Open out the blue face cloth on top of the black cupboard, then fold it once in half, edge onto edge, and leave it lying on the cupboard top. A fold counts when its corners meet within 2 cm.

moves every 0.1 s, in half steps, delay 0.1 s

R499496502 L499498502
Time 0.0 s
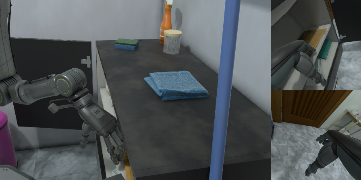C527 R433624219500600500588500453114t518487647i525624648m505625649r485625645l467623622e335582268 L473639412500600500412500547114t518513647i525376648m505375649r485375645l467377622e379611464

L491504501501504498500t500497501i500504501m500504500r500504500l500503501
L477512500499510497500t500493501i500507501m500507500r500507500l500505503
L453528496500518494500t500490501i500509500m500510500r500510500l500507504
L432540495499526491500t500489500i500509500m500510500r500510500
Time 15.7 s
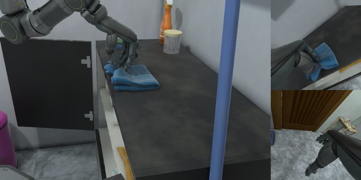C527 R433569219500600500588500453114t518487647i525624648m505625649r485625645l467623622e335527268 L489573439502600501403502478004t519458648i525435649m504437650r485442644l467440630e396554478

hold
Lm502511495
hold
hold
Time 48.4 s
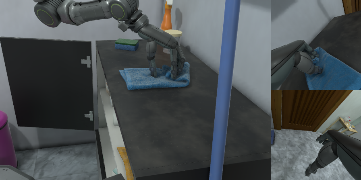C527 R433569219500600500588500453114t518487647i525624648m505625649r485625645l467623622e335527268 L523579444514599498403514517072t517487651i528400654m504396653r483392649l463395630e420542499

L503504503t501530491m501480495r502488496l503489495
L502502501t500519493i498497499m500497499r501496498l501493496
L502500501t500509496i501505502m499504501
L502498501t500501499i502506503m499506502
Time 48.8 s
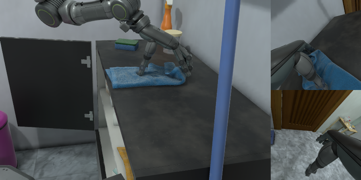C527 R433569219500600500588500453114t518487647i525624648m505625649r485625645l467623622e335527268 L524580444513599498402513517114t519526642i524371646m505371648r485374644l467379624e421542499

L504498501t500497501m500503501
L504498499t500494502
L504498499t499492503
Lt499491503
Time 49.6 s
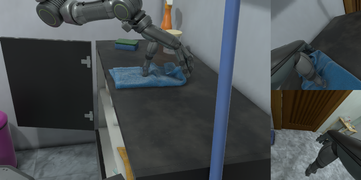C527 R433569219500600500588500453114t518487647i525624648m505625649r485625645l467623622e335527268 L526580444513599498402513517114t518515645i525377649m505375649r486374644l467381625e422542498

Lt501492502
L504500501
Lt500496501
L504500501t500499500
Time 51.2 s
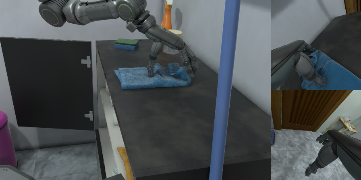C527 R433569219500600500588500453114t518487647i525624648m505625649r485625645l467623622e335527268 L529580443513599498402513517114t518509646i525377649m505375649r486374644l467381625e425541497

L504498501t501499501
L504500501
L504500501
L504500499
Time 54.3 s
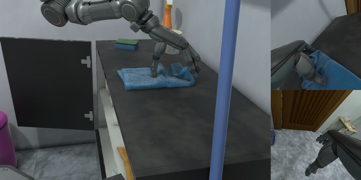C527 R433569219500600500588500453114t518487647i525624648m505625649r485625645l467623622e335527268 L531579443513599498402513517114t519509647i525377649m505375649r486374644l467381624e427541496

hold
hold
Lt500500499
hold
hold
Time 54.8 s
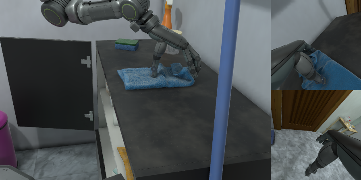C527 R433569219500600500588500453114t518487647i525624648m505625649r485625645l467623622e335527268 L531579443513599498402513517114t518508647i525377649m505375649r486374644l467381624e427541496

Lt500499501
Lt500500501
Lt500499500
hold
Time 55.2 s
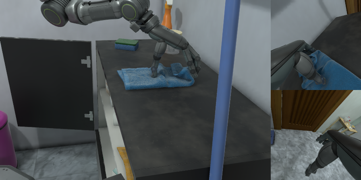C527 R433569219500600500588500453114t518487647i525624648m505625649r485625645l467623622e335527268 L531579443513599498402513517114t518509647i525377649m505375649r486374644l467381624e427541496

hold
hold
Lt501498501
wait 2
Lt500499500
hold
Lt501500500
hold
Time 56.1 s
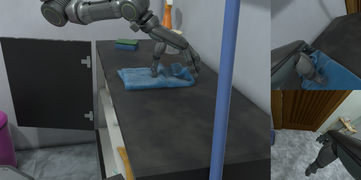C527 R433569219500600500588500453114t518487647i525624648m505625649r485625645l467623622e335527268 L531579443513599498402513517114t519509647i525377649m505375649r486374644l467381624e427541496

hold
Lt500499500
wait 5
L499484502500500500500
L502466501499500502500t499491503i500502500m500502500r500503501l500503502
L504440501501498504500t499489502i500505500m500506500r500507501l500506503
L510422501500496506500t499488501i500508500m500509500r500510500l500508504
L520424505502488507500t500492499i500506499m500510500r500510500l500509504
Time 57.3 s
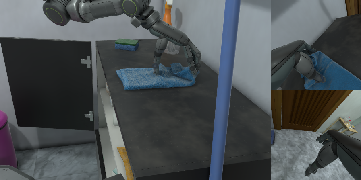C527 R433569219500600500588500453114t518487647i525624648m505625649r485625645l467623622e335527268 L532575443512599498402512517104t518502649i525383651m505378649r486378645l467384626e429539497

L527436507501480509500t500493499i500505498m500510500r500510500l500509503
L526456509501480509500t500492499i500505499m500510500r500510500l500510502
L521470507502484507500t500491500i500507500m500511500r500511500l500509500
L513482507501490504500t500490500i500509500m500511500r500511500l499506499
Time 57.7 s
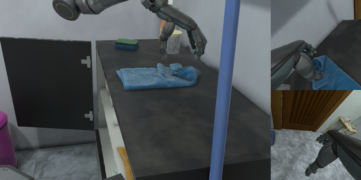C527 R433569219500600500588500453114t518487647i525624648m505625649r485625645l467623622e334527268 L535564444507600499401507508082t518491648i525391649m505391649r486391645l468399631e439534497

Lt500490500i500511500m500511500r499511500
Lt500491500i500511500m500511500r499510500l500504499
Lt500492500i500511500m500511500r500510500l500507500
Lt500492500i500510500m500511500r500511500l500509500
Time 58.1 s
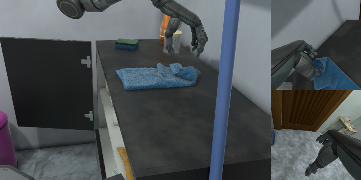C527 R433569219500600500588500453114t518487647i525624648m505625649r485625645l467623622e334527268 L537562445505600499400505503056t518478648i525404649m505405649r485405645l467406630e442533496

Lt500491500i500510500m500510500r500511500l500510500
Lt500493500i500511500r500505500l500504500
Lt500497500i500506500m500505500r500505500l500504500
Lt500501500m500501500r500504500
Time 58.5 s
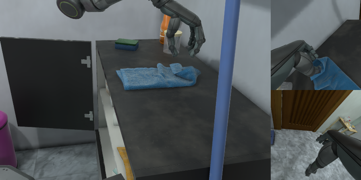C527 R433569219500600500588500453114t518487647i525624648m505625649r485625645l467623622e334527268 L537562445505600500400505503033t518469648i525417649m505418649r485418645l467417630e442533496

Lt501489497i500506498m500504499
L497502503501500498500t500499500i500503500m500502500l500502500
L495514509501496496500t500498500i500504500m500505500r500504500l500505500
L492530516500490494500t500500502i500502501r500505500l500506500
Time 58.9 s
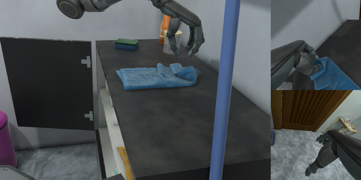C527 R433569219500600500588500453114t518487647i525624648m505625649r485625645l467623622e334527268 L537562445506600500400506503022t518462647i525424648m505422649r485422645l467419630e441533496

L488548523501486492500i500505500m500505500r500505500
L486556527500484489500t500496500m500504500
L488556523501486492500t500492498i500505499
L492550516500490494500t500499500i501500500m500501500
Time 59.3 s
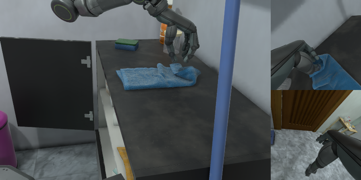C527 R433569219500600500588500453114t518487647i525624648m505625649r485625645l467623622e334527268 L536569448510600501401510496017t518462648i525428649m505427649r485427645l467425630e435537496

L495542507t500501500i500499500
L497534503
L497520501
hold
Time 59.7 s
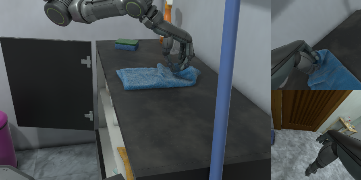C527 R433569219500600500588500453114t518487647i525624648m505625649r485625645l467623622e334527268 L535577450512599501401512492015t518461648i525428649m505428649r485427645l467425630e430540494

hold
hold
hold
L499502502
L499504502
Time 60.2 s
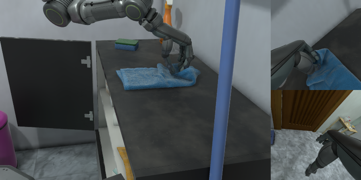C527 R433569219500600500588500453114t518487647i525624648m505625649r485625645l467623622e334527268 L535578450512599501401512492015t518461648i525428649m505428649r485427645l467425630e430540494

L499506502
L497506501
L497508501
L497508501
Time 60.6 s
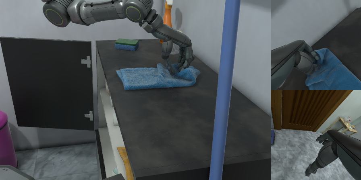C527 R433569219500600500588500453114t518487647i525624648m505625649r485625645l467623622e334527268 L535580450512599501401512492015t518461648i525428649m505428649r485427645l467425630e430541494

L499508502
L499508502
L499508502i500501500
L497496501
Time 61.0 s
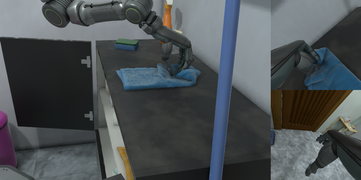C527 R433569219500600500588500453114t518487647i525624648m505625649r485625645l467623622e334527268 L535581450513599501401513492015t518460648i525428649m505428649r485427645l467425630e429541493

L499496502m499500500
hold
L499500502t500500501
hold
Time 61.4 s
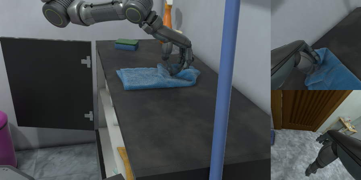C527 R433569219500600500588500453114t518487647i525624648m505625649r485625645l467623622e335527268 L535580450512599501401512492014t518460648i525429649m504428649r485427645l467425630e429541493

hold
L499500502t500505500i500495500m500496500r500496500l500497500
L502500501t500510500i501491501m501491501r500493500l500493500
Lt500515500i501486501m501487501r500490500l500490500
L504500501t500518500i500484500m501484500r500489500l500489500
Lt500520499i500482499m500483499r500489500l500489500
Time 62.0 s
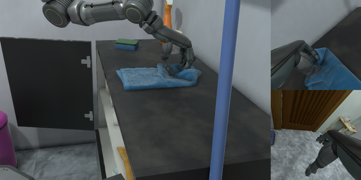C527 R433569219500600500588500453114t518487647i525624648m505625649r485625645l467623622e335527268 L535580450512599501401512492025t518465648i525423649m505422649r485422645l467420630e430541493

L504500501t500521499i500486499m500487499r500489500l500489500
Lt500520498i500493500r500489500l501490499
L504498501t500519498i500496500m500495500r500489500l500490499
Lt500518498i499494500m500494500r500489500l501493500
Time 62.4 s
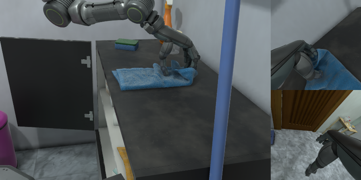C527 R433569219500600500588500453114t518487647i525624648m505625649r485625645l467623622e335527268 L536580450512599501401512492069t518489647i525402649m505403648r485406645l467404630e430540493

L504500501t501515498i500492500m500491500r500490500l500491499
L504500501t501513499i500490500m500490500r500490500l500491498
L504500501t501509499i500491500m500491500r500491500l500492498
L504500501t501505500l500494498
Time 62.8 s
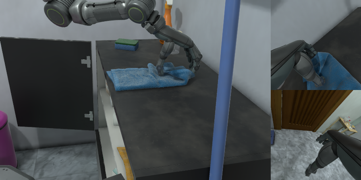C527 R433569219500600500588500453114t518487647i525624648m505625649r485625645l467623622e334527268 L537580450512599501401512492094t518506645i525395649m505395648r485394645l467393629e431540493

Lt500500501
L504498501t500497501
Lt500494502m500499501
L504500501t500491502
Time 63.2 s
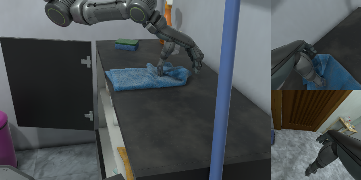C527 R433569219500600500588500453114t518487647i525624648m505625649r485625645l467623622e334527268 L538580450512599501401512492106t518512645i525387649m505388648r485387645l467386627e432540493

L504500501t500491501
L503500503t500493501
L505500504t500495500
Lt500496501
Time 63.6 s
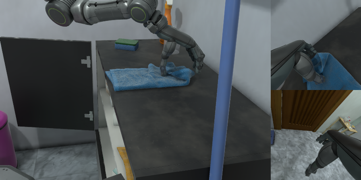C527 R433569219500600500588500453114t518487647i525624648m505625649r485625645l467623622e334527268 L539580450512599501401512492098t518503647i525387649m505387649r485387645l467386627e433539493

L504498501t500496501
L504498501
L506500502
Lt501497500
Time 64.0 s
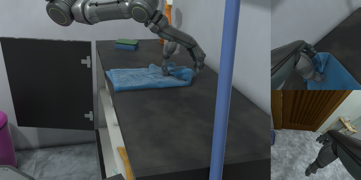C527 R433569219500600500588500453114t518487647i525624648m505625649r485625645l467623622e335527268 L539580450512599501401512492096t518500648i525387649m505387649r485387645l467386627e433539493

L503500503
L503498503
L506498502t500498501
Lt500499501
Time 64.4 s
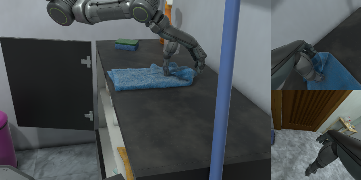C527 R433569219500600500588500453114t518487647i525624648m505625649r485625645l467623622e335527268 L540580450512599501401512492094t518499648i525387649m505387649r485387645l467386627e434539493

L504500501
L504500501
L506498502t500499500
hold
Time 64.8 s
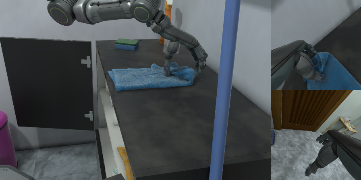C527 R433569219500600500588500453114t518487647i525624648m505625649r485625645l467623622e335527268 L541580451512599501401512492095t518500648i525387649m505387649r485387645l467386627e434539492

Lt500499500
hold
hold
L499480502t500499500
L501460503500500500500t500497500i500503500m500501499r500501500l500501501
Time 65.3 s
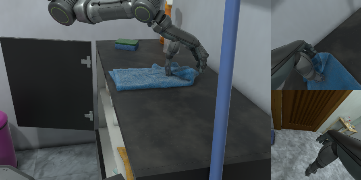C527 R433569219500600500588500453114t518487647i525624648m505625649r485625645l467623622e334527268 L542580451512599501401512492096t518500648i525387649m505387649r485387645l467386627e435538492

L493438502499506502500t500495500i500506500m500505500r500504500l500504502
L480430502501516504500t500492500i500509500m500508500r500508500l500507503
L461444501501528504500t500491500i500510500m500510500r500510500l500508502
L447462500501536504500t500489500i500510500m500510500r500511500l500509501
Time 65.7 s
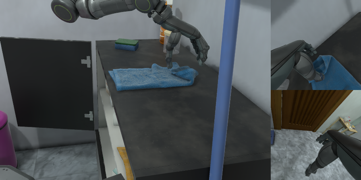C527 R433569219500600500588500453114t518487647i525624648m505625649r485625645l467623622e334527268 L541571451511599501401511495085t518495648i525394649m505392649r485391645l467390629e437536496

L436478501501542504500t500489500i500511500m500511500r500511500l500509500
L434484500501544504500t499490500i500511500m500511500r500511500l500509500
L434486500499544504500t499490500i500511500m500511500r500510500l500510500
L434486500499544504500t500491500i500511500m500511500r500510500l500511500
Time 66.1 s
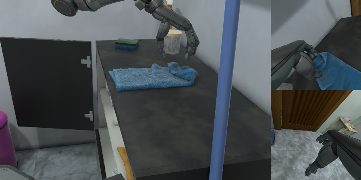C527 R433569219500600500588500453114t518487647i525624648m505625649r485625645l467623622e334527268 L531566451509600500402509519058t518482648i525407649m505405649r485405645l467403630e433532507

L436486501499542504500t500491500i500510500m500511500r500511500l500511500
L441486500501540504500t500490500i500505500m500511500r500511500l500510500
L451488500501532504500t500492500i500505500m500505500r500506500l500505500
L464492500499524504500t500497500i500504500m500504500r500504500l500504500
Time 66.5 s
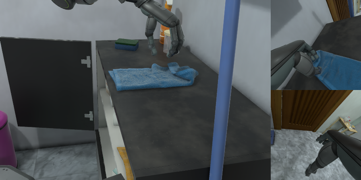C527 R433569219500600500588500453114t518487647i525624648m505625649r485625645l467623622e335527268 L521564450507600498409508540036t518472648i525419649m505418649r485417645l467415630e429528517

L479494499499514502500t500499500i500501500
L489498500t501491498i500504499m500504499
Lt500498500i500501500m500501500
Lm500499500
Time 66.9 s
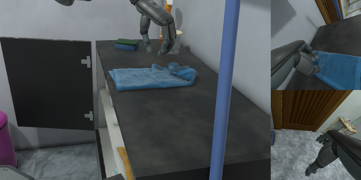C527 R433569219500600500588500453114t518487647i525624648m505625649r485625645l467623622e335527268 L515563450505600497415506552024t518465648i525423649m505424649r485423645l467420630e428526521

hold
L499498502t500499500i500501500m500502500r500503500l500502500
L504500501498494499500t500496500i500504500m500505500r500504500l500505500
L509502503499488497500t500493498i500503499m500502499
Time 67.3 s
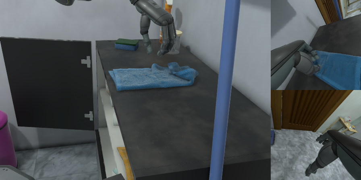C527 R433569219500600500588500453114t518487647i525624648m505625649r485625645l467623622e335527268 L515563450505600497415506552021t518464648i525424649m505425649r485425645l467422630e428526521

L520504505499478496500t500499500i500501500m500501500l500501500
L528506506499470496500t500499500l500501500
L532508505498464493500t501491497i500505499m500503499
L536510506498460493500t500501500i500501500m500501500
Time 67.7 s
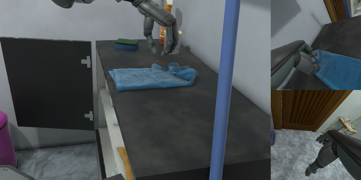C527 R433569219500600500588500453114t518487647i525624648m505625649r485625645l467623622e335527268 L519564451507600497410508543016t518460648i525426649m505427649r485427645l467424630e427528519

L537510504498460493500t500499500i500501500
L538508505498460493500t500494498i500503499m500502499
L536510506499460491500t500502500i500499500m499500500
L536510506499460491500t500496499i500503499m500502499
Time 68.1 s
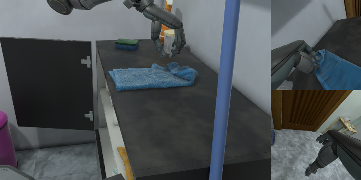C527 R433569219500600500588500453114t518487647i525624648m505625649r485625645l467623622e335527268 L527566452512599498402512517006t519454646i525430648m505429648r485427645l467426630e428533511

L534510506501460492500t501493498i500505499m500503500
L532508505500464494500t501490497m500503499
L527506503500470494500t499508503i500496502m500498501
L520504505499478496500i500494502
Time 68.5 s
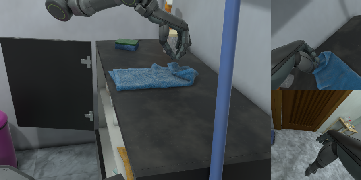C527 R433569219500600500588500453114t518487647i525624648m505625649r485625645l467623622e335527268 L532568453516599500401516496000t519449644i525434647m505431648r485427645l467426630e429537502

hold
hold
hold
L500498500
hold
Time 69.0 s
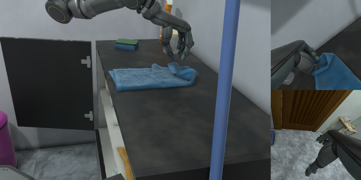C527 R433569219500600500588500453114t518487647i525624648m505625649r485625645l467623622e334527268 L535568453517599502402517487014t518460648i525428649m505428649r485427645l467426630e430538498

L498500499
L494510500
L489522500502498501500
L487534500501498503500
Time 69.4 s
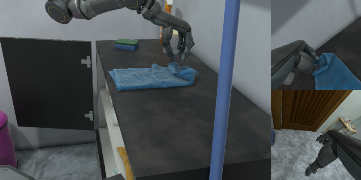C527 R433569219500600500588500453114t518487647i525624648m505625649r485625645l467623622e334527268 L535569453517598502402517487014t518460648i525428649m505428649r485427645l467426630e430539498

L488538498
L492538499
L494532500
L496520501
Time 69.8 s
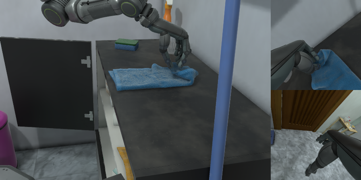C527 R433569219500600500588500453114t518487647i525624648m505625649r485625645l467623622e334527268 L533575453516599502402516486014t518460648i525428649m505428649r485427645l467426630e427541496

L497510501
hold
hold
hold
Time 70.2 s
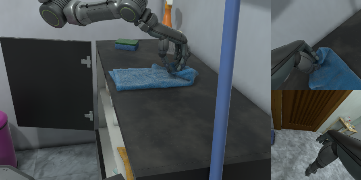C527 R433569219500600500588500453114t518487647i525624648m505625649r485625645l467623622e335527268 L533578453516599502402516486014t518460648i525428649m505428649r485427645l467426630e426542495

hold
L497500501
L499504502
L499506502
L499506502
L497506501
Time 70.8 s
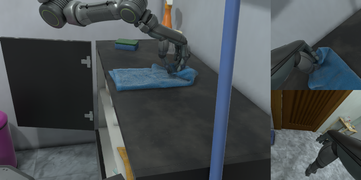C527 R433569219500600500588500453114t518487647i525624648m505625649r485625645l467623622e335527268 L533579453516599502402516486014t518460648i525428649m505428649r485427645l467426630e426542495

L497508501
L497508501
L499508502
L499508502
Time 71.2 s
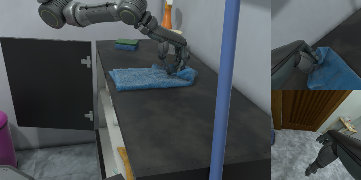C527 R433569219500600500588500453114t518487647i525624648m505625649r485625645l467623622e335527268 L533580453516599502402516486014t518460648i525428649m505428649r485427645l467426630e425542494

L497510501t500501500
L497498501
hold
L499498502t501502500
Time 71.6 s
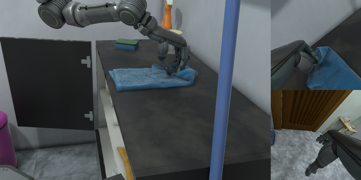C527 R433569219500600500588500453114t518487647i525624648m505625649r485625645l467623622e335527268 L533580453516599502402516486014t518459648i525428649m505428649r485427645l467426630e425542494

hold
Lt501502500
hold
L501500503499500502500t500506500i500496500m500495501r500497500l500496500
L504500501501500504500t500511500i500491500m500490501r500493500l500492500
L508500503500500506500t500515500i500487499m499486500r500490500l500490500
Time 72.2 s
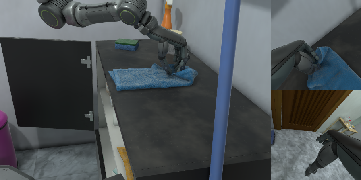C527 R433569219500600500588500453114t518487647i525624648m505625649r485625645l467623622e335527268 L533581453516599502402516486016t518461647i525427649m505428649r485426645l467425630e426542494

L508500503500500506500t500518500i500484499m499483499r500489500l500489500
L508500503498500506500t501520500i500483499m500483499r500489500l500489500
L506498502498500506500t501521499i500489500r500489500l501490500
L506500502t501520499i500494501r500489500l500489500
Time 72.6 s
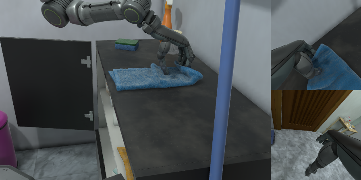C527 R433569219500600500588500453114t518487647i525624648m505625649r485625645l467623622e335527268 L534581453513599502402513486046t518475647i525412648m504411649r485415645l467413630e429541494

L506500502499500504500t500519499i500495501m500495501r500490500l500490500
L508500503t500516499i500493501m500493501r500490500l500489500
L508500503499500502500t500515498i500490500m500491500r500489500
L508500503499500502500t500513499i500489500m500490500r500489500l501494498
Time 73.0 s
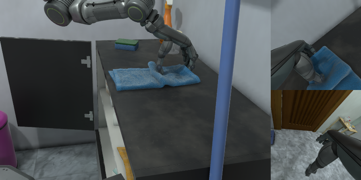C527 R433569219500600500588500453114t518487647i525624648m505625649r485625645l467623622e335527268 L535581453509600501401509486084t519501646i525400649m505399649r485400645l467396630e431540494

L508498503i500491500m500491500r500491499l500492497
L508498503499500502500t500504500l500493498
L506500502t499500501
L506500502t499497501
